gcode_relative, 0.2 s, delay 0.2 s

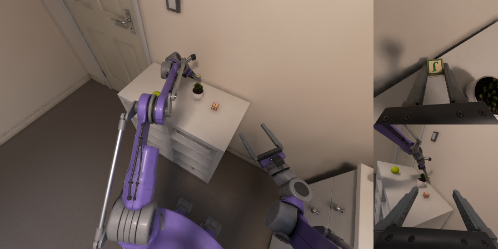R 417 -22 998, 65 76 -7, 74 -60 31, 80. L 737 402 836, 58 -31 -76, -48 -88 0, 33. Camera 18 36 1540, 45 28 -85, 53 -85 0

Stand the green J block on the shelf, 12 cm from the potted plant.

T1 G91 G1 X0.0 Y-0.1 Z0.0
T2 G91 G1 X-28.1 Y18.4 Z-7.7 A-0.1 B-0.3 C5.1 S22.7
